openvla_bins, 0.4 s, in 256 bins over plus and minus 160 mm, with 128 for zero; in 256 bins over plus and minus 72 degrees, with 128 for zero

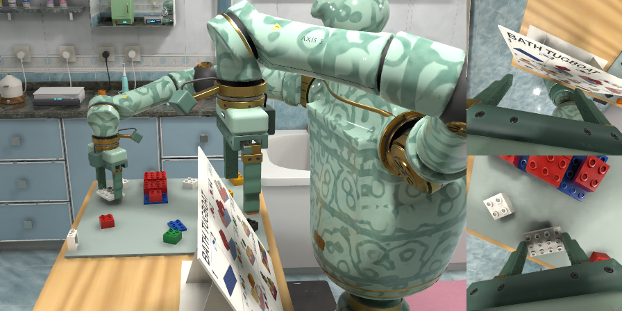R -324 90 1398, -1 94 35, 72 25 -65, 63. L 10 43 756, 0 94 35, -22 -34 91, 110. Base. Camera 619, 0 -94 -35

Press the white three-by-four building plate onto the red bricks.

171 98 157 128 83 111 119 128 128 128 128 128 128 255 128 128 128
